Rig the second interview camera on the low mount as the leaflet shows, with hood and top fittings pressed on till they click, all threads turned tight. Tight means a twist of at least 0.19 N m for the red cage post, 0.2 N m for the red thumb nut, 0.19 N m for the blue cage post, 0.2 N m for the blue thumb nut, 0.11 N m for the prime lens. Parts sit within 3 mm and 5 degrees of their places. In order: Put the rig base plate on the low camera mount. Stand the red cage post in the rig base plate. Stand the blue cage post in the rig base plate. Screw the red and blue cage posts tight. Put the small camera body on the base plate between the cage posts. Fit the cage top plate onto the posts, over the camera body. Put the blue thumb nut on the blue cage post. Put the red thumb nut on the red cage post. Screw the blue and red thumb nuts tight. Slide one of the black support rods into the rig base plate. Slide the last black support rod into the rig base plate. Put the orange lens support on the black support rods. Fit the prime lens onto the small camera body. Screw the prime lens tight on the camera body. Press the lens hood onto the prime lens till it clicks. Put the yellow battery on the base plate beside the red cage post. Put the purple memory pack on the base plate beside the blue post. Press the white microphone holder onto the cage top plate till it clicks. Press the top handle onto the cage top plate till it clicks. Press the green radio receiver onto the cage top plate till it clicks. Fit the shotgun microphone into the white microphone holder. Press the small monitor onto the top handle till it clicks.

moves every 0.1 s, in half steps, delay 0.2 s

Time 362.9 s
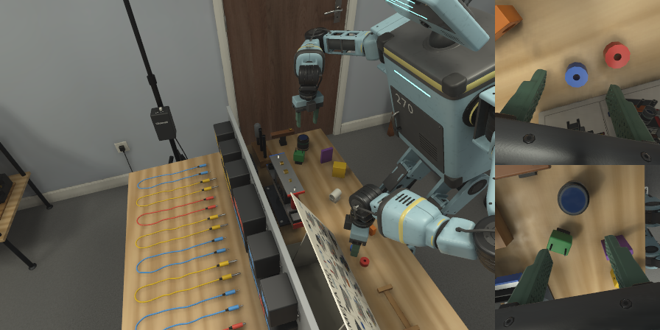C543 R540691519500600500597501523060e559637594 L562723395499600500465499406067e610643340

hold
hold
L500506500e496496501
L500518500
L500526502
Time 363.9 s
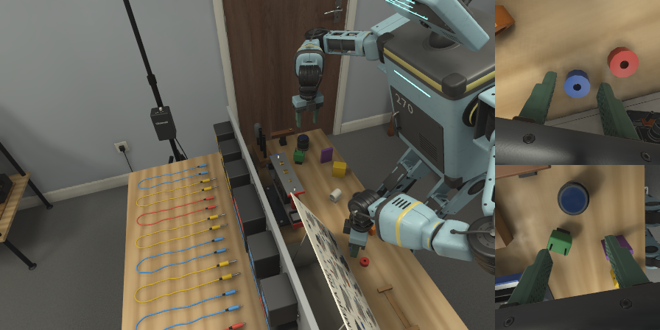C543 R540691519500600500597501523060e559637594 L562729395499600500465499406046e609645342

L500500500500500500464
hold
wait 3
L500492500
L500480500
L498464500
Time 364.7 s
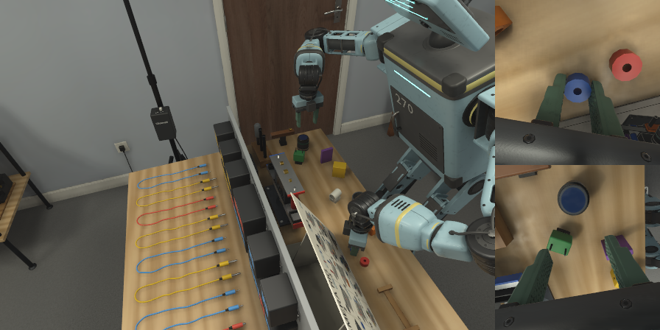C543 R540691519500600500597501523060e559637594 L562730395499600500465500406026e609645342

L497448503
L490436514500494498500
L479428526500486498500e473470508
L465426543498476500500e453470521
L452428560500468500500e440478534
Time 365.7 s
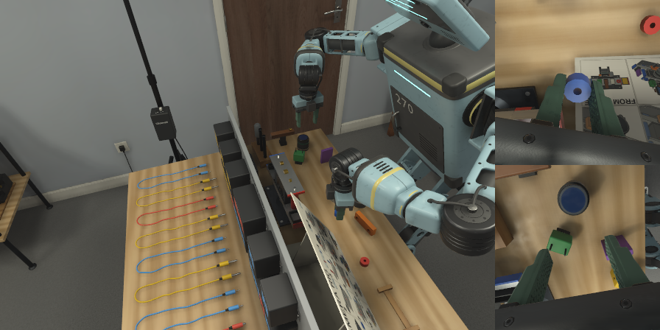C543 R540691519500600500597501523060e559637594 L546698415500600500502500400026e588634354

L436442583500454502500e436476583
L435446585500454502500e443474587
L434450584500452502500e448476592
L433458588502452500500e454478600
L432470590502454500500
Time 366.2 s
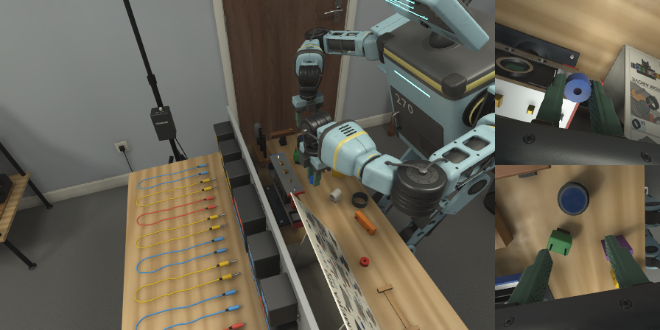C543 R540691519500600500597501523060e559637594 L529682438500600499545499411026e572627377

L433484593500456502500
L440506592500456502500
L450524582500462502500
L460534568500468502500
L474532545500480502500
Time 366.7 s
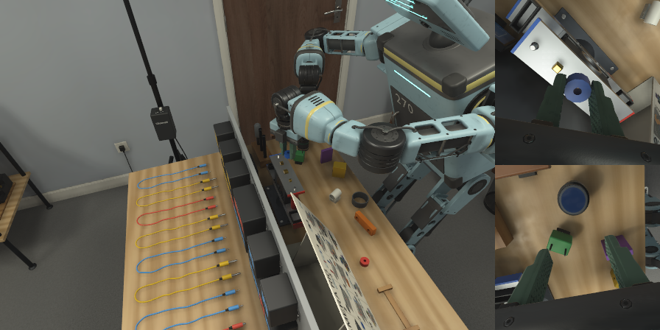C543 R540691519500600500597500523060e559637594 L513677460501600500575499434026e564625403

L485526525501490502500
L494516509501496502500
L498506501
hold
hold
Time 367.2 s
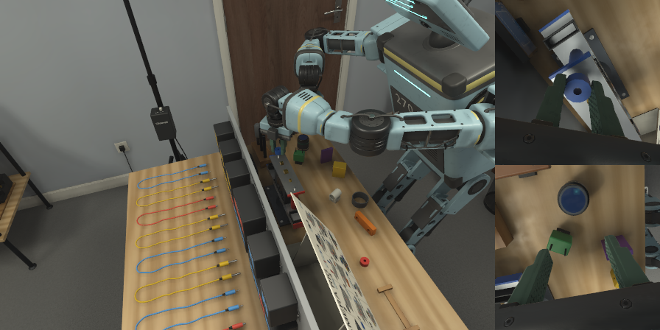C543 R540691519500600500597501523060e559637594 L507684471500600500586500448026e564629419

L500502500
L498506500
L499508498498500501500
L500508498
L500508500500500500500
L500508500
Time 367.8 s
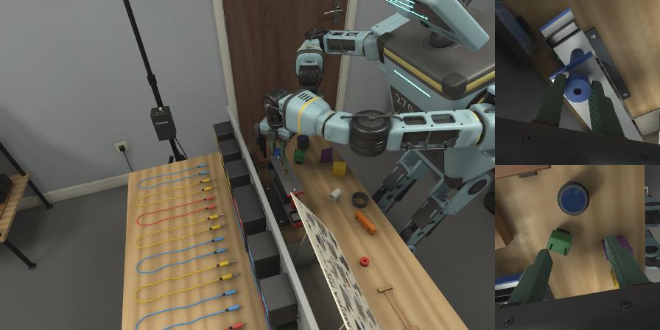C543 R540691519500600500597501523060e559637594 L507686471499600499586500448026e564630419

L500508500
L500508500
L500508500
L500506500
L500504500
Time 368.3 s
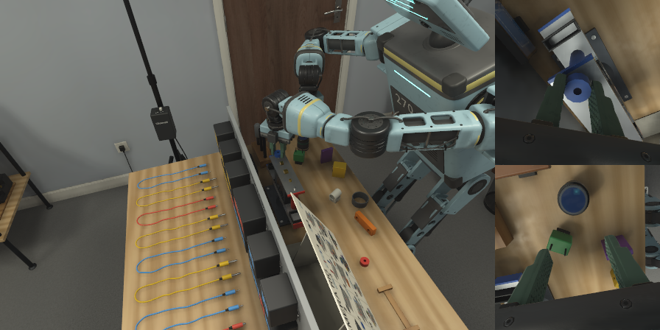C543 R540691519500600500597501523060e559637594 L507688471499600499586500448026e565631420

hold
hold
L500502500500548500500
L500502500500598500500
L500502500500616500500
L500504500498618500500e500496502
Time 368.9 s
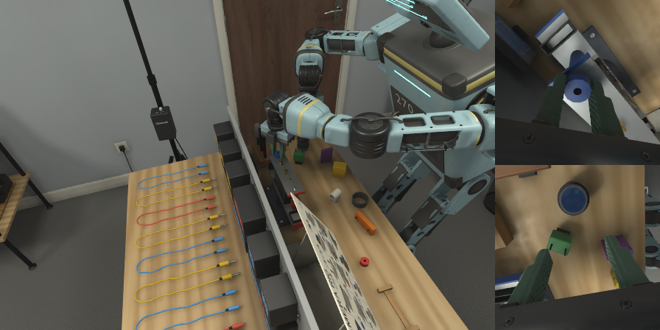C543 R540691519500600500597501523060e559637594 L507688471499600499563500422026e565631419

L500504500498620500500
L500504500498620500500
L500504500498618500500
L500504500498618500500e500496502
L500504500498618500500
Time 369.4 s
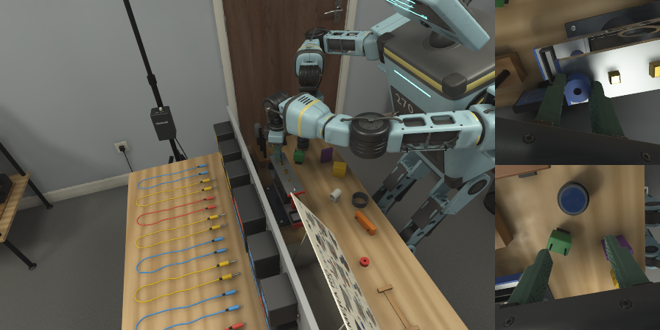C543 R540691519500600500597501523060e559637594 L507688471499600500459499409026e565631419

L500504500498610500500
L500504500498570500500
L500504500498528500500
hold
hold
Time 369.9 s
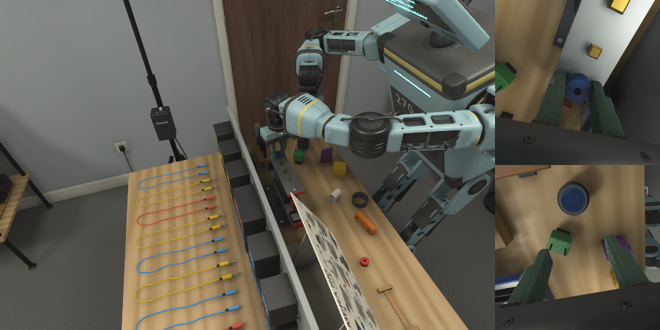C543 R540691519500600500597501523060e559637594 L507688471499600500408499461026e565631420

L500500500500500500500
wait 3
L500502500500500500510
R498500500500498500487
R487498493500490500500 L500504500
R475494483500476500500 L500500500
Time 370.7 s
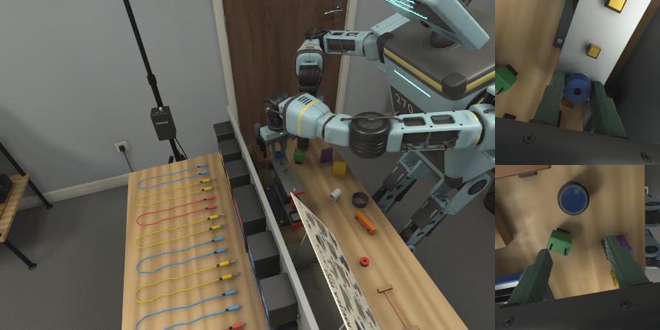C543 R539691519500600500597501524051e559637594 L507689471499600500408499462036e565631420

R463488468500458500500 L500492498
R452482453500442500500 L501484494500500500510
R446478435500428500500 L511476480500504500500
R443478422500422500500 L526474461500508500500
R444482412500418500500e444490412 L545480435500514500500
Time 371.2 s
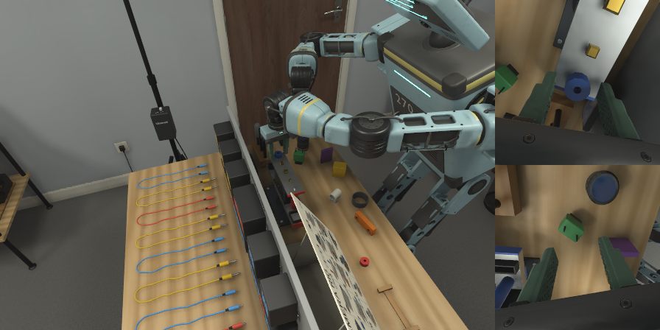C543 R529687508500600499578500563047e550638583 L508686469499600499407499463046e564630416

R443484405500418500500 L561490414500518500500
R444484402500418502500 L572500403500522498500e525500368
R448484404500420502500 L577510400500524498500e536502373
R453486414500428502500 L579520400499524498500
R461490426500438502500 L579530400499524498500
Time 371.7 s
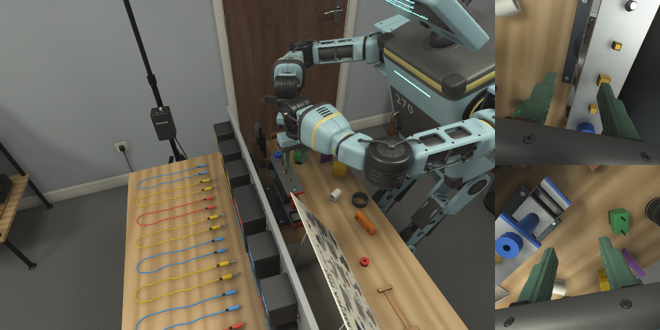C543 R515683486501600500521500598047e539636562 L522683450499600500403499477046e567629391

R472492448500454502500 L576538402500524498500
R484496467500472500500 L574544401500524498500
R491498485498488500500 L570550402500524498500e574514409
L565554405500524500500
L561560406498524500500
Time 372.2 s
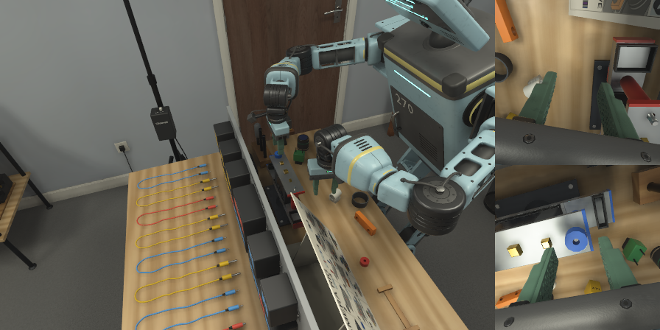C543 R508680470501600500477500597047e534633543 L542693423499600500400499499046e583634361

L558566407499524498500
L556572407500524498500
L551572410500524500500
L547568419500520500500e573506465
L540560432500518500500
